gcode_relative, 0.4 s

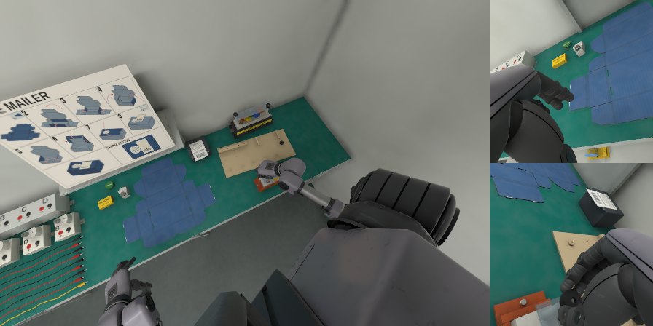R 288 -284 908, 0 2 -100, 94 33 1, 15, tips 13 33 123, 22 60 124, 5 65 125, -12 43 56, -28 40 51. L 381 350 1006, 0 0 -100, -100 0 0, 96, tips 15 12 123, 26 -105 124, 5 -106 125, -16 -106 122, -40 -102 103. Base. Camera 197 -41 1729, 24 -27 -93, -74 -67 0

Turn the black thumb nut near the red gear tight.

T1 G91 G1 X0.1 Y0.2 Z0.3 A0.0 B0.0 C0.0 S0.6
